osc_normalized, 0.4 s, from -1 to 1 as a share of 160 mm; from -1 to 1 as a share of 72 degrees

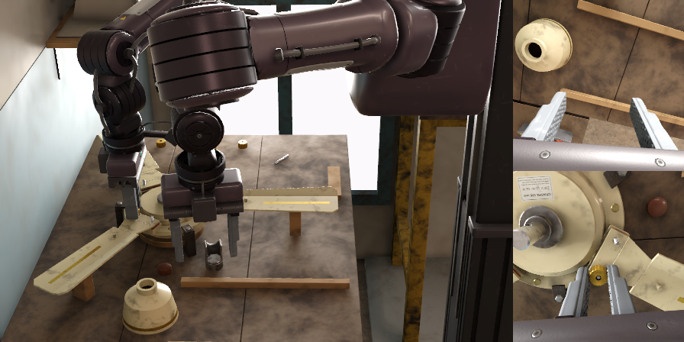R 499 -40 78, 0 0 -100, -3 100 0, 19. L 346 170 142, 0 -1 -100, -98 -18 0, 67. Base. Camera 196 1172 861, 6 -86 -50, -100 -5 -3

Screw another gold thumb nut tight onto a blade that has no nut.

[-0.003, 0.001, -0.001, 0.000, -0.001, -0.099, 0.48, 0.000, 0.000, 0.000, 0.000, 0.000, 0.000, -0.22, 0.000, 0.000, 0.000]
